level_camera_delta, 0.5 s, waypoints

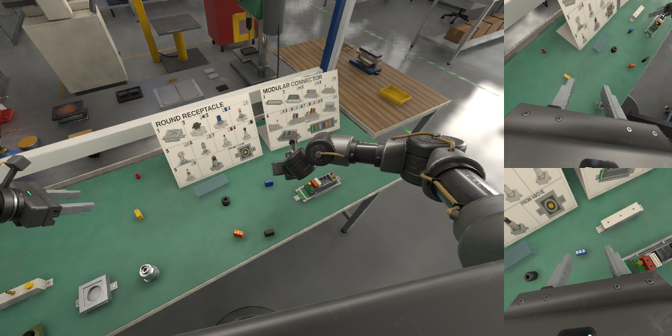R 115 673 525, -12 82 56, 98 0 21, 60. L -427 487 277, 35 79 51, 83 0 -56, 50. Base. Head -11 52. Camera 828, 0 79 62, 100 0 0

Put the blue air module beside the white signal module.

R457574529499499500500 L500500500500500500500 B500500500
